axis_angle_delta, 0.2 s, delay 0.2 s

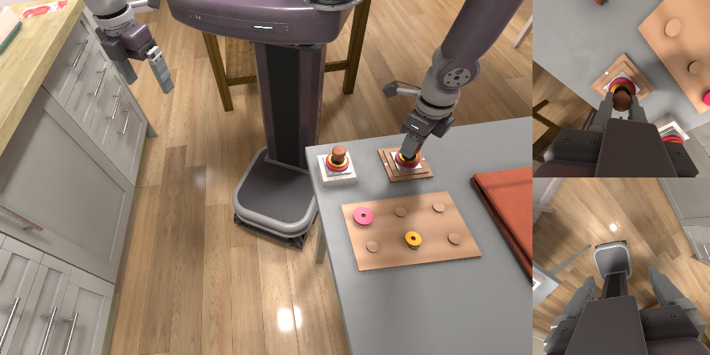R 318 -142 232, 0 0 -100, 0 -100 0, 94. L 164 437 67, -4 0 -100, 91 -41 -3, 30. Base. Camera 679 350 605, -48 -30 -82, -41 91 -10

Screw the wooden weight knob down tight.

right position: 0.0 0.1 0.1
left position: 0.4 0.6 -0.1; rotation: 0.00 -0.01 -1.00 52.1; gripper: 0.1
base: 0.0 0.0 0.0
